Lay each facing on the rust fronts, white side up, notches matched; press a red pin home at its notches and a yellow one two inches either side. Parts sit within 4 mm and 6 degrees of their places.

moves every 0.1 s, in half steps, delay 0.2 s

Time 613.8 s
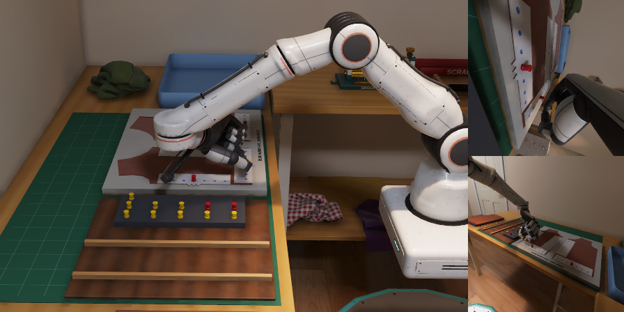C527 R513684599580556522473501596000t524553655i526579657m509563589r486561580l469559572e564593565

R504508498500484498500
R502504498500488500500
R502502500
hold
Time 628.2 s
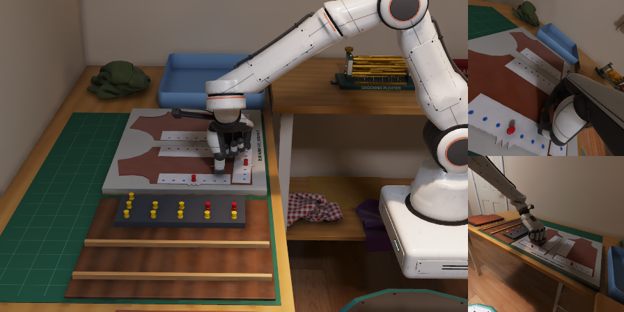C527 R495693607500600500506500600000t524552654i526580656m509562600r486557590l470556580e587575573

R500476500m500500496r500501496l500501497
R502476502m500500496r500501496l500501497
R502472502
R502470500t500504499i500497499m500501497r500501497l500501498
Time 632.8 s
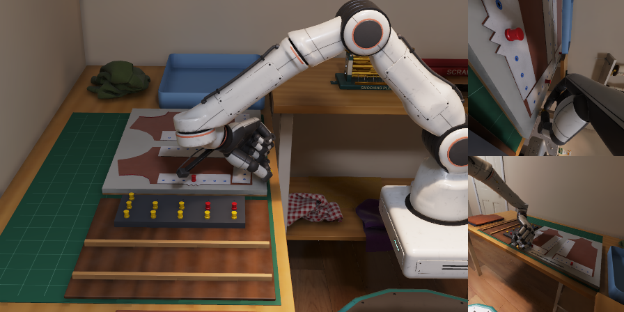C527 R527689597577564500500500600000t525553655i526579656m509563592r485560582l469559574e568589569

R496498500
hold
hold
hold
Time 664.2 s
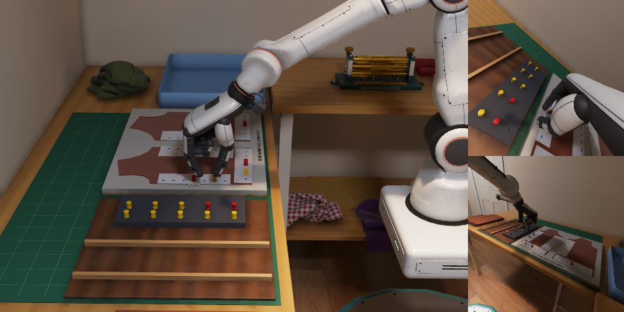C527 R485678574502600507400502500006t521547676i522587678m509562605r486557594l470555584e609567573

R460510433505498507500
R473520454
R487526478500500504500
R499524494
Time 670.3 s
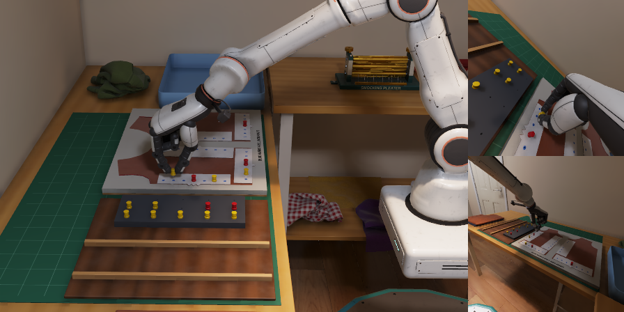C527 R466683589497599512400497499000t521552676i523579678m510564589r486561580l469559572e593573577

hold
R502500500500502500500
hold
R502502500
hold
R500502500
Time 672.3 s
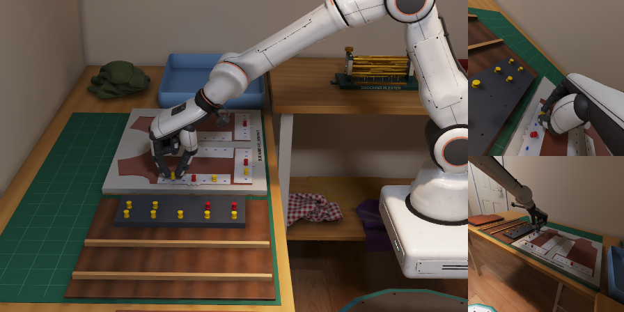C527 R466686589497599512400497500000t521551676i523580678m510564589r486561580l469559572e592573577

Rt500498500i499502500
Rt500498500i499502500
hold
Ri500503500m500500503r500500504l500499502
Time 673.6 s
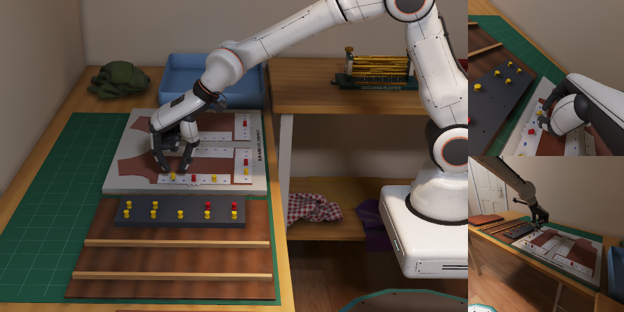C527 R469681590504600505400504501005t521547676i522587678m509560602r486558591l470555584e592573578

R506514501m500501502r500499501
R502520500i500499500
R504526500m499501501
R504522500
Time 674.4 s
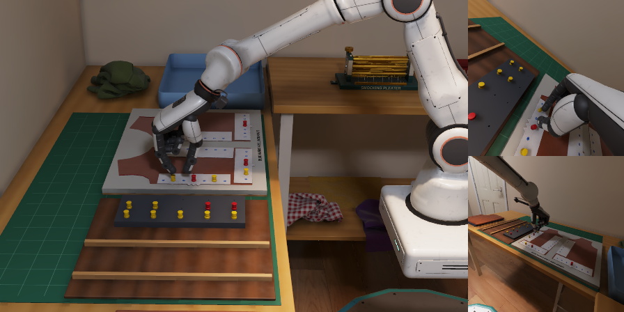C527 R470683590506600500400506501004t521547676i523584677m508562605r486557593l470555585e591573579

R513506494
R520496484502500498500
R532486470504500500500i499503501
R546476457506498503500
R557472446505498505500i500499500
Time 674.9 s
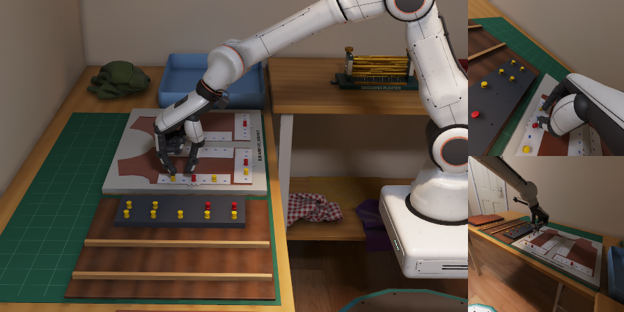C527 R473683588506600501400506501006t521547676i523588678m508562606r486557593l470555585e595572578

R564476437507500507500
R567482432507500507500i501498499
R569488430507500505500
R571498430507500505500
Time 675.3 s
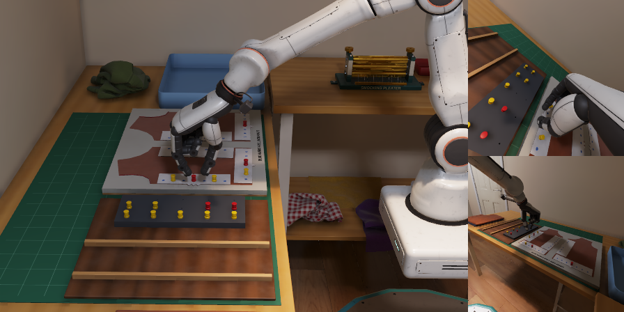C527 R485678576501600506400501501006t521547676i523587678m508562606r486557593l470555585e612567573

R566506436505498505500
R557514443504498502500
R546520453
R527526473
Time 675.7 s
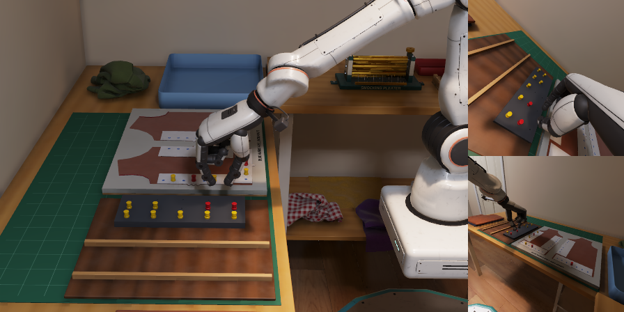C527 R499678562496599512400496500006t521547676i523586678m508562606r486557593l470555585e625565572

R511528489
R502518498
hold
hold
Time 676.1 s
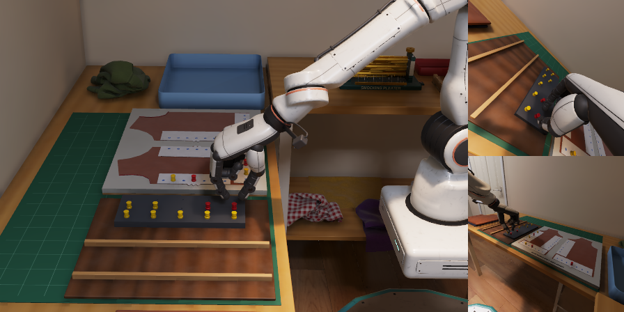C527 R504683556496599513400496500006t521547676i523586678m508562606r486557593l470555585e625565572

R500506500
R500514500
R502518500
R502514502
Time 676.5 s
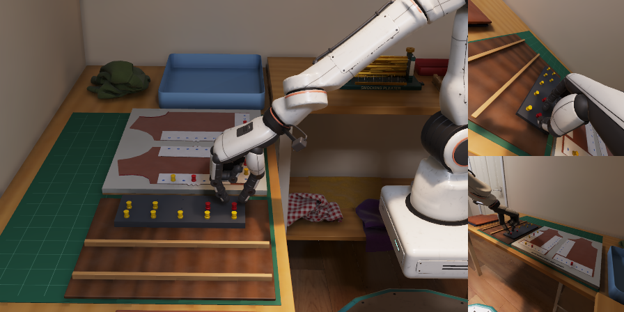C527 R504684556497599512400497500006t521547676i523586678m508562606r486557593l470555585e624565572

hold
Ri499500500
R500500500
hold
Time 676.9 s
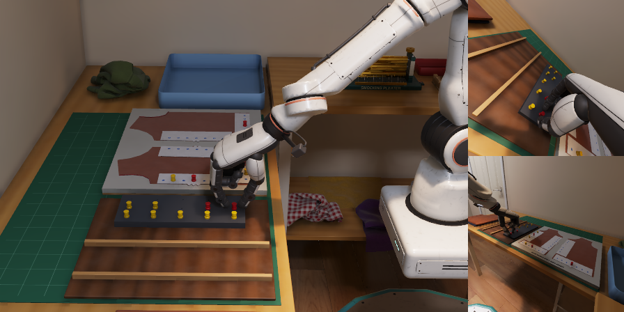C527 R504687556497599512400497500006t521547676i523586678m508562606r486557593l470555585e623565572

Rt501500501
Rt501501501i500499501
Rt501504500i501497500
Rt501506500i501496500
Rt501506500i501495500
Rt500505500i500496500
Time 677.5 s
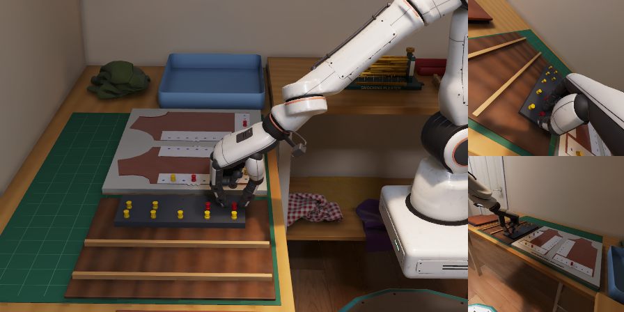C527 R504687556497599512400497500003t521548677i523584678m508562605r486557593l470555585e623565572

Rt500502500i499500500m501500500
Rt501509497i500494497m501500498r500500499l501500499
Rt502516495i502486495m501499495r500500496l501500496
R502498502t502521493i503481493
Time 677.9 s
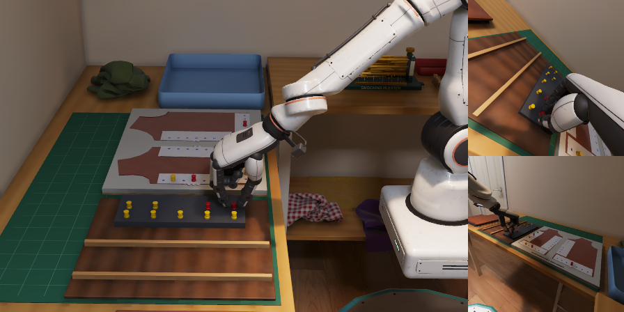C527 R504686556497599512400497500000t521551677i523582678m509562605r486557593l470555585e623565572

R500484502t502519493m500500495r500500496l501501496
R500468504t502516494i502484494m500500495r500500496l501501496
R496452518t502514495i502486495r500500496
R490446535t501508498i501492498m500500496r499501496l500501497
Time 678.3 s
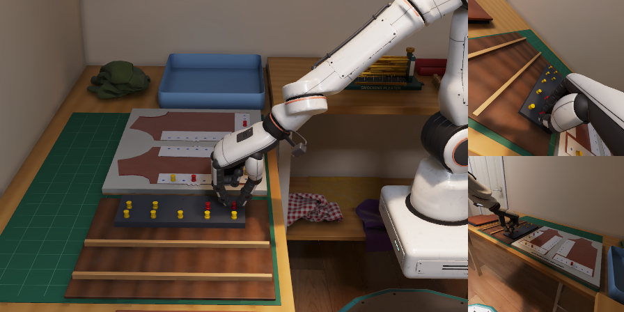C527 R504685556497599512400497500000t521554676i523581678m509562600r486557589l470556580e625565572

R478452564m500500496r499501496l500501497
R471466585t501509497i501490497m500500496r499501496l500501497
R468480597t501512496i502488496m500500496r500501496l500501497
R468488601t501514495i502487495m500501496
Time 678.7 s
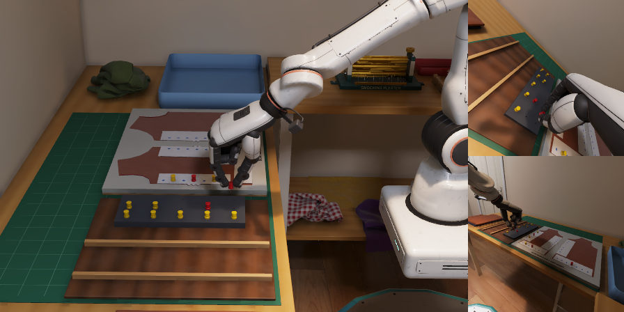C527 R500674567496599512400496500000t521553677i523581678m509562594r486558584l470557576e627565573

R465494605t502516495i503485495r500502498l500501498
R465498605t502518494i503483494m500502498
R468500601t502520493i503481493r499502499l500501499
R467498603r499502499
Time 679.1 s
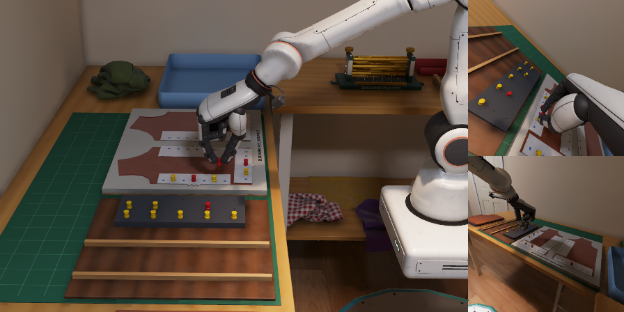C527 R493672588497599511400497500000t521553676i523580678m509563590r486559580l469559573e620566574

R468500599
R467502603
R470508599
R470514597
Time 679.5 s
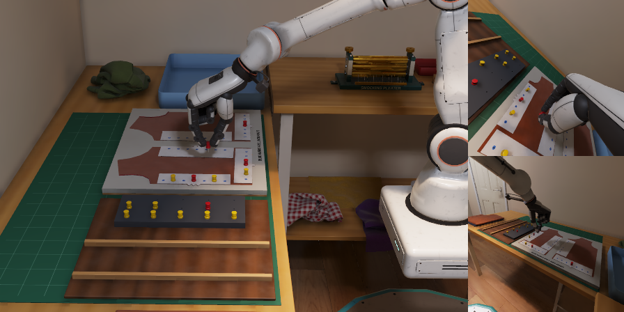C527 R486672610497599511400497500000t521553676i523580678m510564589r485561579l469560572e609568580

R474522579
R480530562
R490532533
R497530510
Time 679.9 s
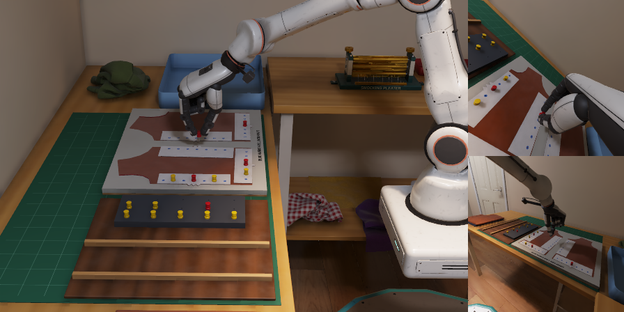C527 R479676630497599511400497500000t521553676i523580678m510564589r485561579l469560572e598572588

R502518498
Rt501513496i502487495m500500499
Rt501508498i502492497
R502498498502500500500
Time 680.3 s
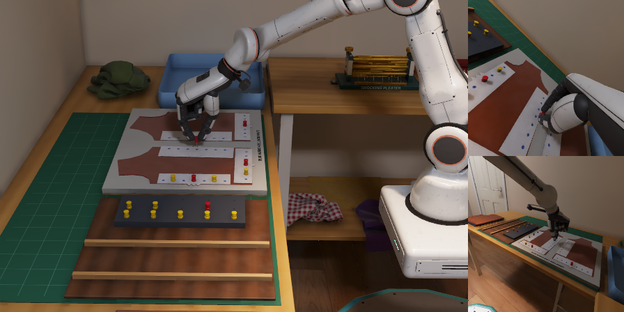C527 R478682633497599511400497500000t521553676i523580678m510564589r485561579l469560572e596573589

hold
hold
hold
hold
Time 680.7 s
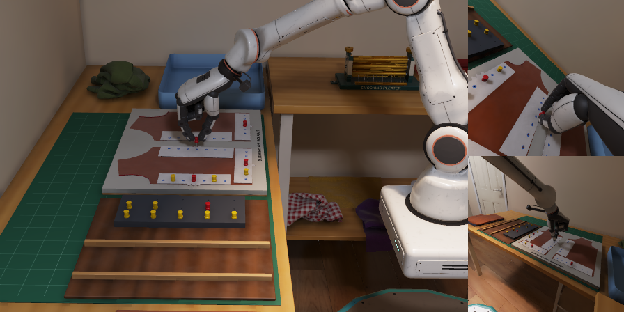C527 R478682633497599512400497500000t521552677i524581678m510564588r485561579l469560572e596573589

hold
R500498498
hold
R502498498
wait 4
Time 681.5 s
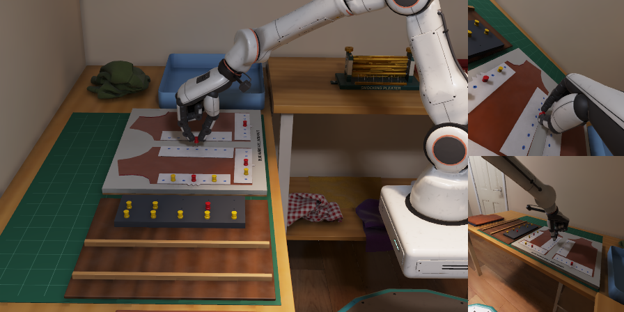C527 R478682632497599512400497500000t521552677i524581678m510564588r485561579l469560572e596573589

hold
R502502500
R502506498
R502506498
R502504500
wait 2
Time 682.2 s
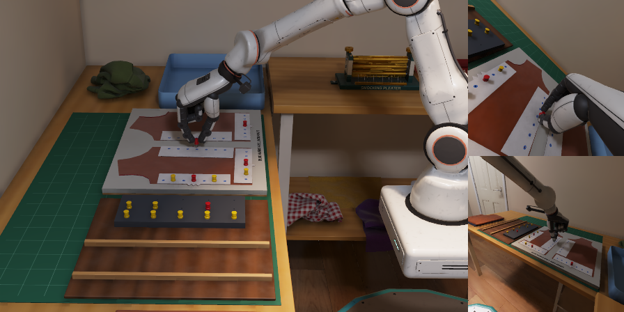C527 R478683632497599512400497500000t521552677i524581678m510564588r485561579l469560572e596573589

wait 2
R502500498
hold
R500500500
R498500500
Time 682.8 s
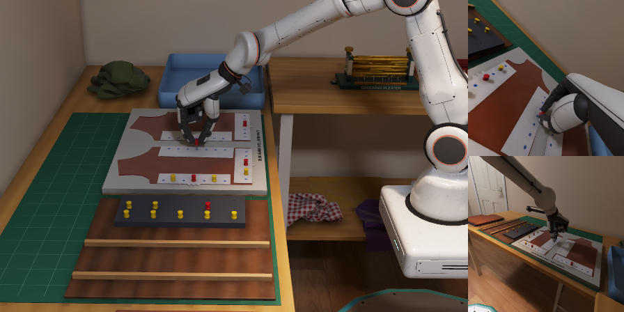C527 R478684632497599512400497500000t521552677i524581678m510564588r485561579l469560572e596573589

R498500500
R498498500
R498496500t502510497
R498498500
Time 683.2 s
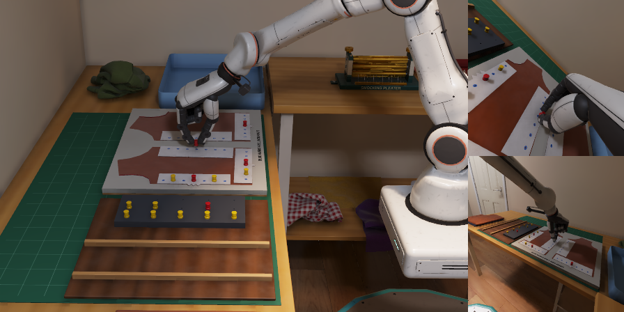C527 R478684632497599512400497500000t521552677i524581678m510564588r485561579l469560572e595573589

R498498502
hold
hold
hold
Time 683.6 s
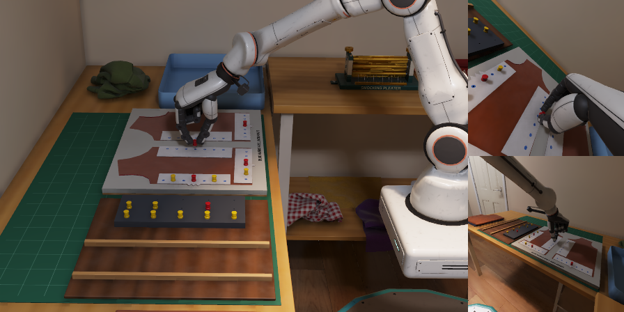C527 R477684632497599512400497500000t521553677i524581678m510564588r485561579l469560572e595573589

hold
R502498498500500502500
R502500498
R502500500
R502500500
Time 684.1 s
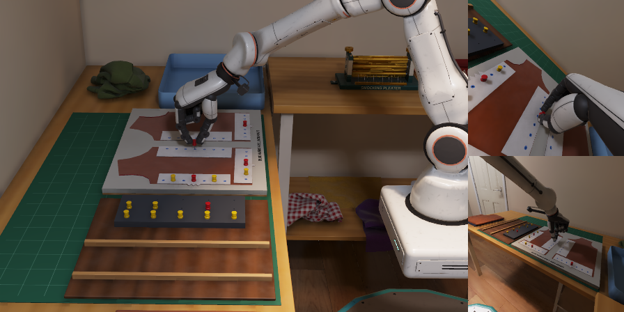C527 R477684632496599512400496500000t521553677i524581678m510564588r485561579l469560572e595573589

R502500500
hold
hold
R502500498
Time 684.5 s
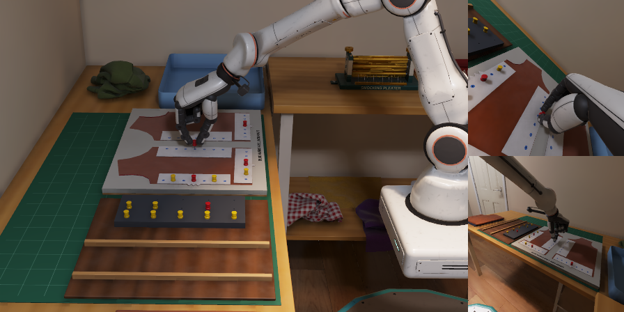C527 R477684632496599512400496500000t521553676i524581678m510564588r485561579l469560572e595573589

hold
hold
R500500500
hold
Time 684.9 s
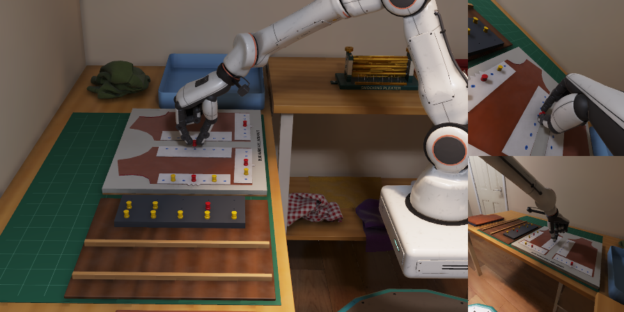C527 R477684632496599512400496500000t521553676i524581678m510564588r485561579l469560572e595573589

hold
hold
R502500500500498498500
hold
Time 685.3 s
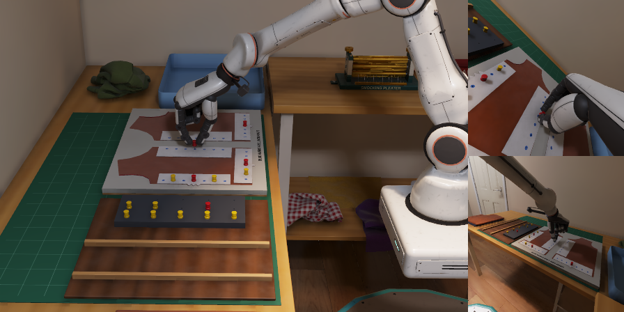C527 R477685632496599512400496500000t521553676i524581678m510564588r485561579l469560572e595573589

R502502500
Rt501510497i501490497
Rt501512496i501488496m500500501
Rt501514495i501486495
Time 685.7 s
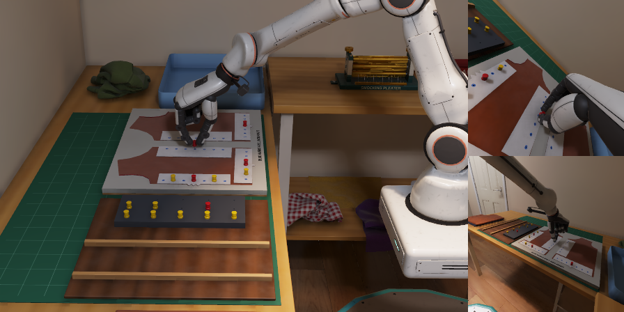C527 R477685632497599512400497499000t521553676i524581678m510564588r485561579l469560572e594574590

Rt501516495i502483494
Rt502518494i503481493
Rt503520493i504479492
hold
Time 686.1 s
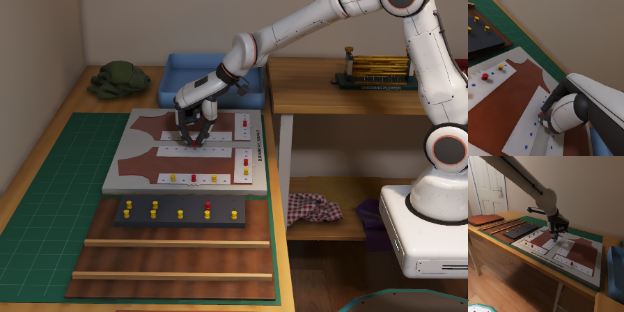C527 R477685632497599512400497499000t521554676i523581678m510564589r485561579l469560572e594574590

R502502500500502502500t502520493
R502504500
R502504500
R502506498
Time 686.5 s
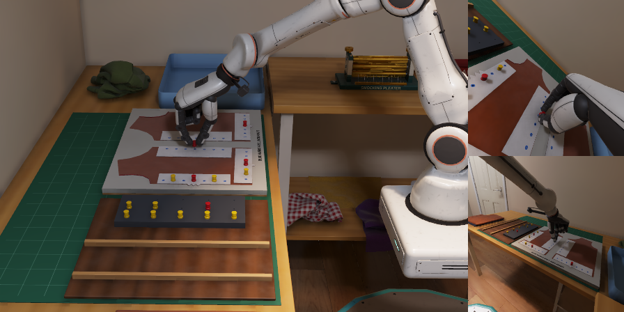C527 R477685633496599512400496500000t521554676i524580678m510564589r485561579l469560572e594574590

R502508498
hold
R502504500
hold
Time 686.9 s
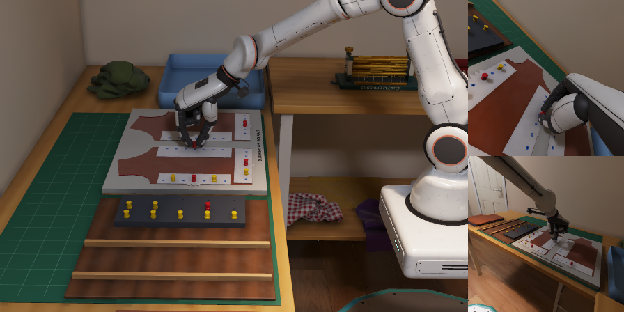C527 R477686632496599512400496500000t521554676i524580678m510564589r485561579l469560572e594574590

hold
R502498500
hold
hold
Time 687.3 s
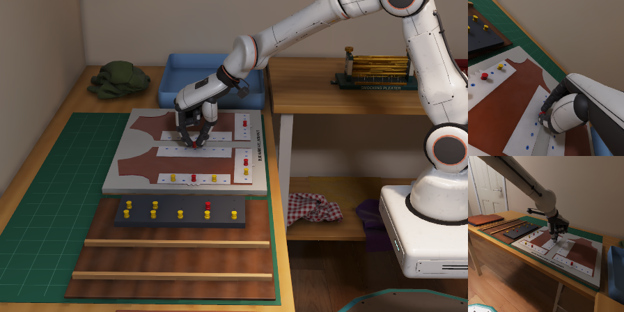C527 R477686632496599512400496500000t521554676i524580678m510564589r485561579l469560572e594574590

hold
Rt502517495i502483494
Rt501507498i501493498
Rt500499500i500501500
Rt500499500
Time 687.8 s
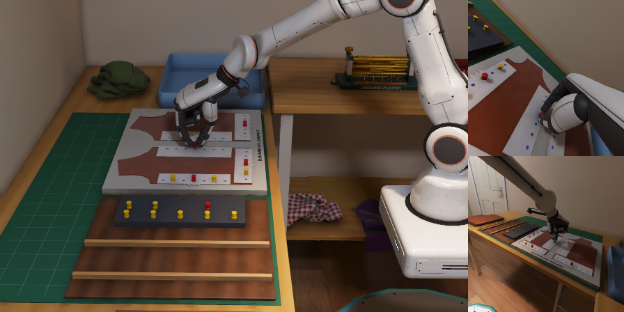C527 R477686632496599512400496500000t521553676i523581678m510564589r485561579l469560572e594574590

Rt500498500i500501500
Rt500498500i500502500
Rt500498500i499503500r501500500l499500500
hold
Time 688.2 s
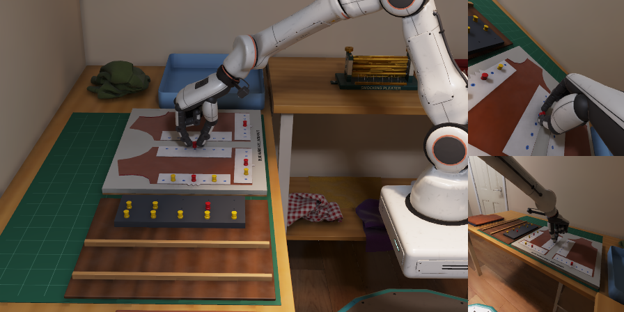C527 R477686633496599512400496500002t520551676i524583678m510564589r485561579l469560572e594574590

Rt500498500i499501500m500498504r501498503l500498503
Rt501498500m500499505r500499505l501499503
Rt501498500i500501500m499498510r500496507l502497507
R500490500496500498500m499501507r499498509l501499504
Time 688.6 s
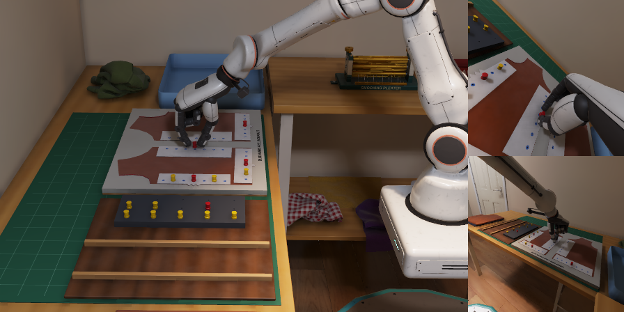C527 R477686633496599512400496500004t520548676i523585678m510563593r487559582l468558574e594574590

R500482500493502493500i499501500m499500504r499500506l502497505
R507478505489502489500m500500503r500500506l501498504
R515476506489500489500m500500503r500500503l501498504
R517482506489500491500m500500503
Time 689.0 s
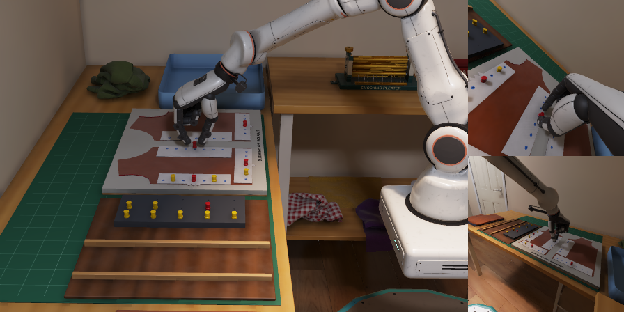C527 R478683633501600507400501501006t521547676i522586678m509562600r486558591l470555581e593574591

R517492506489500491500t500499500m500500503r500500501l500501502
R513506506493500493500m500500503
R506514501
R502520498m500500502
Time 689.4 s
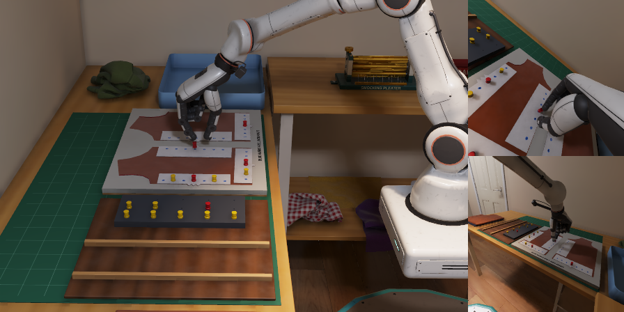C527 R481682634508600500400508500006t521547676i522586678m509562604r486557593l470555584e593575593

R504528498500500498500
R504528498
Ri499503501
hold
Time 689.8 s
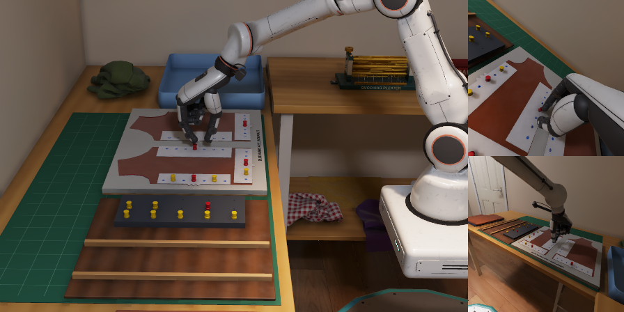C527 R481684634507600500400507501005t521547676i522583677m509562606r486557594l470555584e592575593

Ri499505502
R506518497
R507510489i499506502
R509500477i499507502
R510490453502500498500
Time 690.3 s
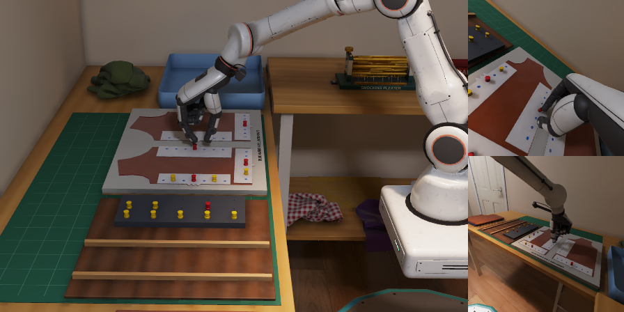C527 R481683634507600500400507501005t521547676i522584678m509562606r486557594l470555584e592575593

R508478433504500502500
R508470414505500505500i500499499
R512472401505498505500i500497499
R513480393505498505500
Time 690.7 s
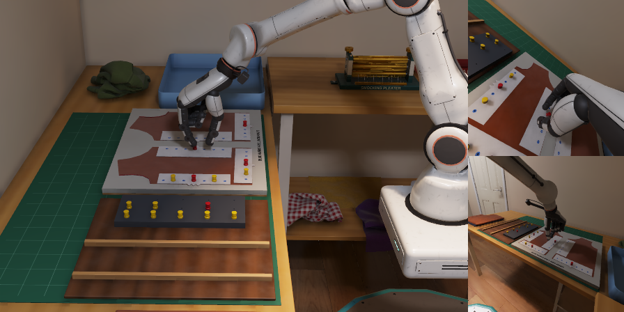C527 R482680620505600502400505501008t521547676i522589679m509562606r486557594l470555584e599571586

R513486393505500505500
R513492393503500504500
R513496391503500504500
R513498395503500504500
